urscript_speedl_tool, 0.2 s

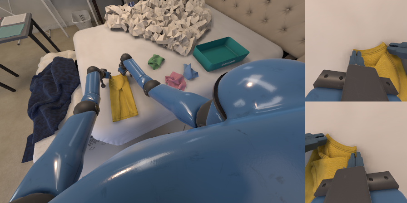R -259 674 646, -35 90 27, 60 0 80, 5. L -375 676 612, 4 82 56, 100 0 -8, 3. Base. Camera 691, 0 88 48, 100 0 0

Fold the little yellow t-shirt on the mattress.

speedl(in_tool([0.003, -0.010, 0.001, 0.02, 0.00, 0.01]), a=5) # right
rq_move(243) # right
speedl(in_tool([0.000, 0.000, 0.000, -0.01, 0.01, -0.01]), a=5) # left
rq_move(249) # left
set_base([0.000, 0.000, 0.00])
